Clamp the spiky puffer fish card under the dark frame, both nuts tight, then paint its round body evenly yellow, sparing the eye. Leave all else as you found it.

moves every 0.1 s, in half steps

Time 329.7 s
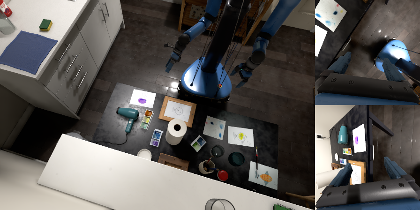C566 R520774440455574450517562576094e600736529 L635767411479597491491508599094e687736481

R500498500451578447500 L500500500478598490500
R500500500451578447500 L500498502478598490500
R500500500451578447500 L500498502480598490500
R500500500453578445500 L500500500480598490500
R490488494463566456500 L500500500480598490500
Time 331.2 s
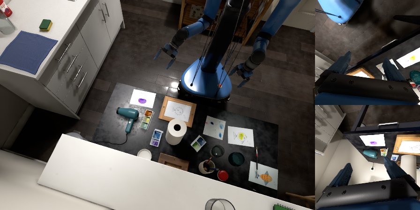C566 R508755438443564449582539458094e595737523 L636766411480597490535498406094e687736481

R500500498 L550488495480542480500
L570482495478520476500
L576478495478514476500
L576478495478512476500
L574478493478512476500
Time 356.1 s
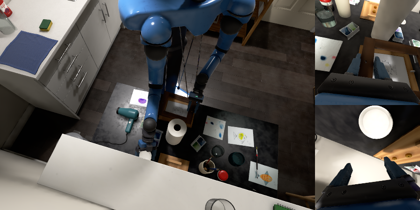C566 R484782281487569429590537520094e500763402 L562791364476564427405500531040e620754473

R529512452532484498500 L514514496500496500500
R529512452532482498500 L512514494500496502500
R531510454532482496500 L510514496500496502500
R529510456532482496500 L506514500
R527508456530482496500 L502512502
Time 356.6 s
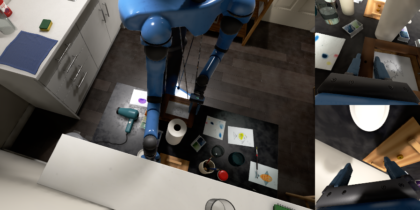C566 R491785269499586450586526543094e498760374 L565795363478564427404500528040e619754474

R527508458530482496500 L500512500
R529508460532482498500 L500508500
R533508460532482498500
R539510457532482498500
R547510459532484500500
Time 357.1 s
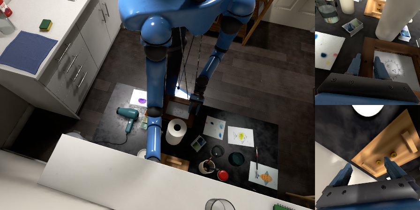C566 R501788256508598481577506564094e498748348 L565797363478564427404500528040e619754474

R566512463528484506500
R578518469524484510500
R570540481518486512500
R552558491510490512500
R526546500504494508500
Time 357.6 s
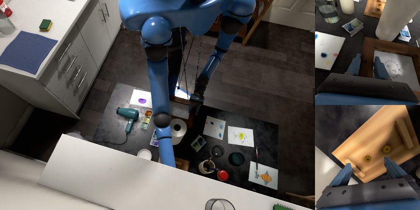C566 R518798250500600500568500573094e508732330 L565797363478564427404500528040e619754474

R508518500
hold
hold
hold
hold
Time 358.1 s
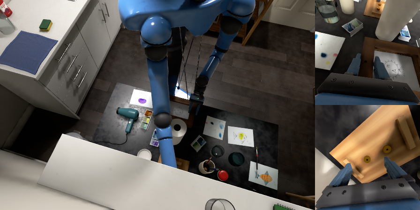C566 R519799250500600500568501574094e509731329 L565797363478564427404500528040e619754474

L500502502
L498506502
L498506500
L500504500
hold
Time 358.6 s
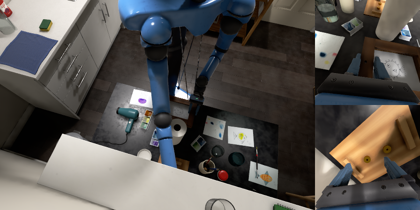C566 R519799250500600500568501574094e509731329 L564798363478564427404500528040e619754474

hold
L500500502
L500502502
hold
L498500502
hold
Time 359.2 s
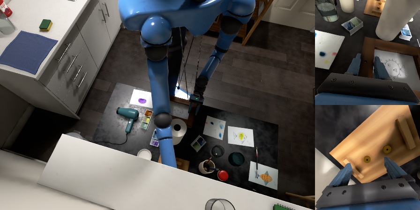C566 R519799250500600500568501574094e509731329 L565799363478564427404500528040e619754474

R500502500500500500460 L498500500
R500518500500500500460 L500504500
R498532498502500500460 L500506500
R498532496 L500510500
R500528498500500500460 L500512500
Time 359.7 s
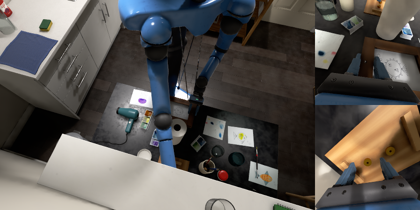C566 R518805249500600501568500574064e509728327 L565801363478564427404500528040e619754474

R502524500498500500470 L500514500
R500522500 L500512502
R500512500 L500506502
hold
hold
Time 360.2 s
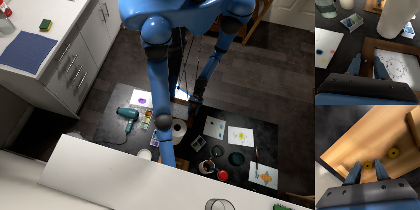C566 R519809249500600500568500574042e509726325 L565803363478564427404500528040e619754474

R500500500500500500460 L498500500500500500517
R500500500500500500460
R500498500500500500472
hold
hold
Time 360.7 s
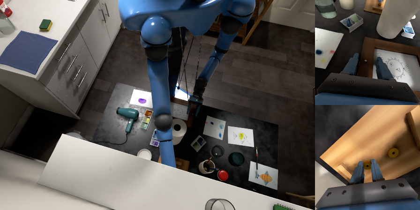C566 R519809249500600500568500574024e509726325 L564803363478564427404500528057e619755474

hold
R500496500 L500496502
R500480500 L500486500
R496460500500500498500 L504472500500498500538
R478442504498502496500 L516456504502490504500
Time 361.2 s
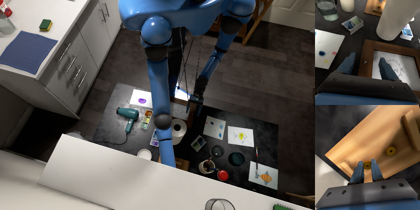C566 R518803249501600500568500573024e509728327 L565799363479564426404499527077e619754474

R458434509494506492500 L530448508506480510500
R438446519490508490500 L542462509508474514500
R424464527486510490500 L552482509508470514500
R424472539480510494500 L560490511508468514500
R435472547474512500500 L568490513508468516500
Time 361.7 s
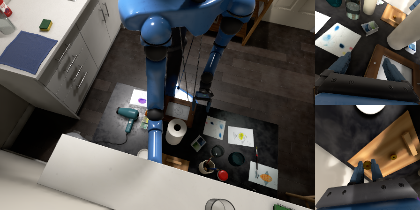C566 R500791257507599485574505567024e499744342 L579791366490568427401485500094e617752481

R447476553472512504500 L568488513508468514500
R457478553472512504500 L564486513508468514500
R463480552470514504500 L562484515506468514500
R465480552470514506500 L564484517506468514500
R463478554470512506500 L564482519508470514500
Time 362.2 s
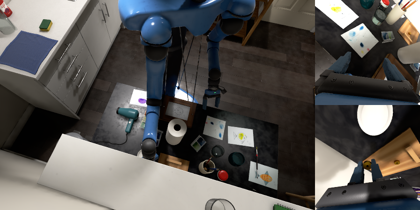C566 R489785271499590457581526553024e497758368 L597787370501573431409472470094e605749490

R463478556470512506500 L560484519506466518500
R463478558470514506500 L536490514502454534500
R465478554472512504500 L512496506499440550500
R480484534484508502500 L502500500497432558500
R494494510 L500500498495432560500
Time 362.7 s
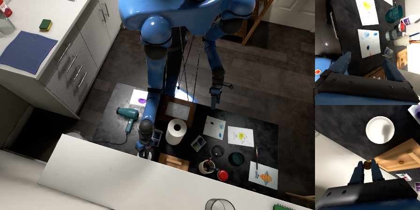C566 R481779284490579439584539538024e499763393 L603785373505574433454443433094e596748491

R500502498500500502500 L500500498495432562500
L500502498497432562500
L500500500497432562500
L500498502497432562500
L500500502497432560500
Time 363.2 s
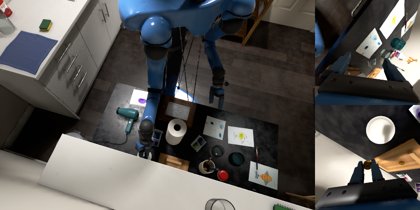C566 R481780284490579439583540538024e499763393 L603785373504575434538437432094e595748491

L500500500495430560500
L500500500495432560500
L500500500497438556500
L500500500498462536500
L500498500498486514500
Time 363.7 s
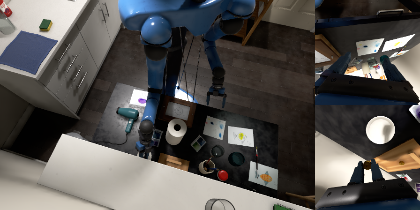C566 R481780284490579439583540538024e499763393 L603786373504575434587465466094e595748491

hold
L500500500500500500500
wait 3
B500501494
B501502484
B501503473
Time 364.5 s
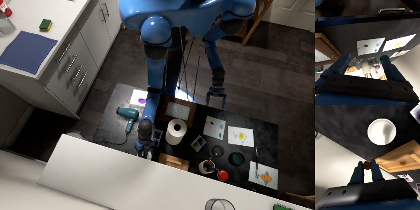C566 R478780285489579440584540536024e498763394 L602786371503574433587465465094e597748490

B501504463
B502506452
B503507444
B503508437
L500500500 B503508431
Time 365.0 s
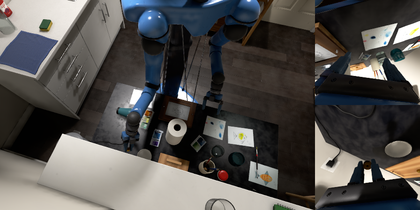C566 R457780297479579442589540522024e494763403 L593786362492574434580465451094e609748479

B503509426
B503509424
B503509424
B503509424
B503509425
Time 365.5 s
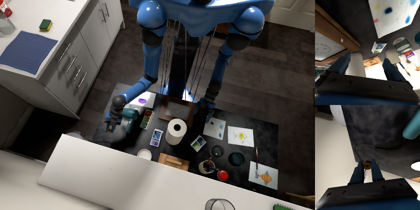C566 R423780330462579452592540493024e491763418 L573786350472574440561465429094e623748458

B503508429
B503507435
B503507442
B502506450
B502505460
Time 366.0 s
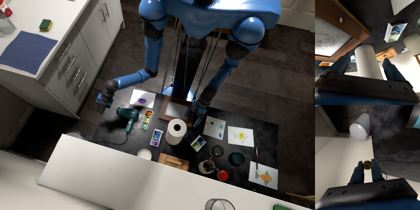C566 R405780361452579462587540472024e492763430 L555786345458575448542465416094e630748438

B501504470
B501503481
B500501492
hold
hold
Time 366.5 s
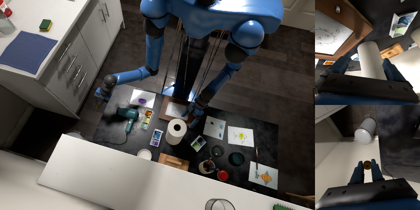C566 R402780370449579465585540466024e493763433 L551786344455574451537465414094e631748432

hold
R546498491502488498500 L512492482508488504500
R590498485504478498500 L523484460514476510500
R606498483504474498500 L531478446516470510500
R606498483502472498500 L535476442518470510500
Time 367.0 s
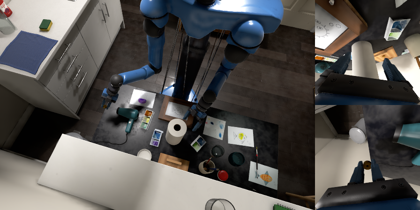C566 R417779368455580461589539479024e500763439 L555783337458576451551475418094e620751433

R606500483502470498500 L537476436520470510500
R606502483504470498500 L535476430520470508500
R606500483504470498500 L529476432520472508500
R608500483502470498500 L523478438522474510500
R608502485502470496500 L515480448522474512500
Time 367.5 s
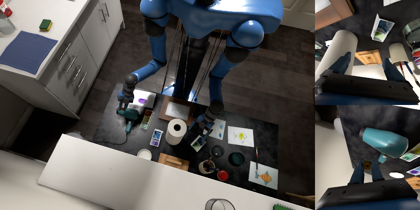C566 R443779363467582453592539502024e508761451 L563777320463581455571493430094e602760416

R608504487502470496500 L507482454522472512500
R608508493500470498500 L501484460522472510500
R606516499502470498500 L496486464520474508500
R602526513502470496500 L488486468520474508500
R596534527502470496500 L482486470522472510500
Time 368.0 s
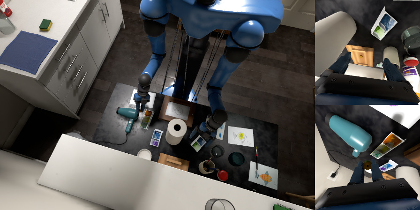C566 R475783362484584448588536531024e506758466 L563772308466587464587515454094e597763395

R589542541502470498500 L476486468520472510500
R577544547504474498500 L466484466520472508500
R546528531502484498500 L447484461520474508500
R516510510 L431484451520478508500
L421492443520484506500
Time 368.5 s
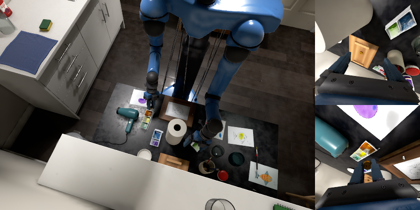C566 R491791370494585447581535547024e501752480 L551768297467591473594529482094e591761375

L423500437518490500500
L433514431518494494500
L445528427520496488500
L455546429520496480500
L461558434518494476500
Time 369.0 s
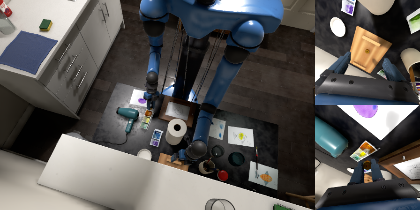C566 R491791370495585447581534547024e501752480 L534774278477597489597523494094e577749351

L465570444514494474500
L471576452512494474500
L480584466508496478500
L486588476504500484500
L494564488502500490500
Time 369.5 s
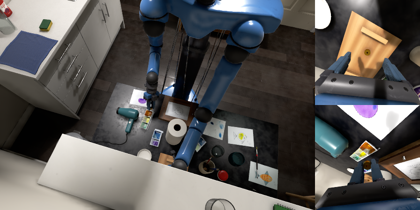C566 R491791370495585447581534547024e501752480 L526795267498600500600502500094e565735337

L500528496
hold
hold
hold
hold
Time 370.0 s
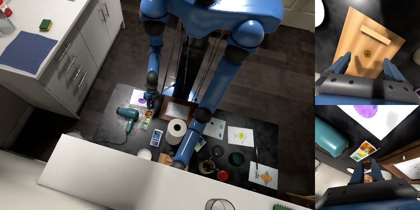C566 R491791370495585447581534547024e501752480 L526799267500600500600500500094e565734336

L502518500500500500460
L502534500500500500460
L502536500500500500460
L500528500
L500524500500500500460
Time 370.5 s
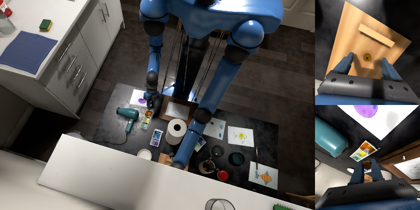C566 R491791370495585447581534547024e501752480 L526805267500600500600500500080e564733335

L500520500500500500469
L500512500
hold
hold
L500500502500500500460
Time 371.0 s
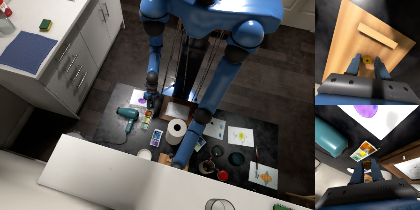C566 R491791370495585447581534547024e501752480 L526809266500600500600500500042e564731334

L500500502500500500460
L500500500500500500472
hold
L500498500
L500492500
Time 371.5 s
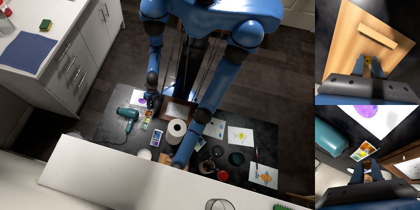C566 R491791370495585447581534547024e501752480 L526809267500600500600500500024e564732335

L500486500
L500488500
hold
hold
hold
L500498500
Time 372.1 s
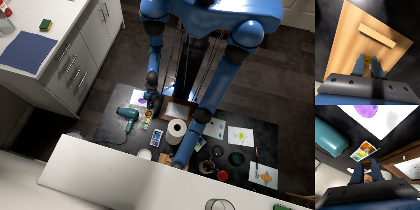C566 R491791370495585447581534547024e501752480 L526807266500600500600500500024e564732335

R500490502e502490500 L500488500e502494502
R500474502e502474500 L500474502e502478502
R500458500e502462498 L502458502e502464502
R500450500e500458498 L502450500e502460502
R500452500e500460498 L500452500e502462502
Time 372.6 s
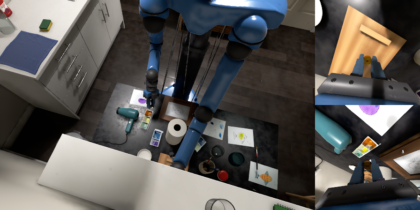C566 R491783370495585447581534547024e501745480 L526799267500600500600500500024e564726335

R500458500e500462500 L500458500e500462502
R500462500e500462500 L500462500e500462500
R500470502e500460502 L500468500e500460498
R500484502e500470502 Le500468498
Re500486500
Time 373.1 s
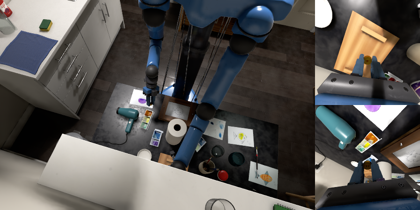C566 R491774370495585447581534547024e502735480 L526790267500600500600500500024e564715335

hold
hold
R512508504508494500500 L516482514498502504500
R524518510516488502500 L532466532498504506500
R528520512518486502500 L541462539498504506500
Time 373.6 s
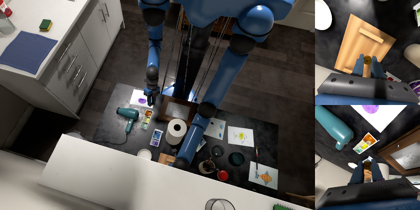C566 R493776371496588452579532552024e499736479 L530787270498600499600502498024e568722341

R534524514520486502500 L547458547496506506500
R540532517526482502500 L557454559496506508500
R542534519530480504500 L565458569494504510500
R544534517530480504500 L567466575494504510500
R544534517530480502500 L565480581494502508500
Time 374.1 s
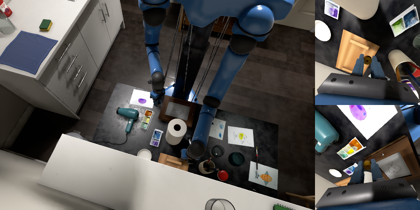C566 R503784375500596472569521569024e493740469 L543776284490599494599509494024e582738360

R544532519530478502500 L563496585494500506500
R544532519528478502500 L559508589496502504500
R542532517528480502500 L553516591
R528522512520486502500 L547522595500502500500
R512508504 L541524597502504498500
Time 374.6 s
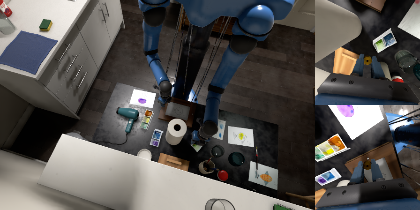C566 R515793380500600498554501584024e491743456 L559777307486598490599514492024e594746387

R502500502502500500500 L533526602506504496500
L525528604508502492500
L515528604508500492500
L509528604506496492500
L505530602506496492500
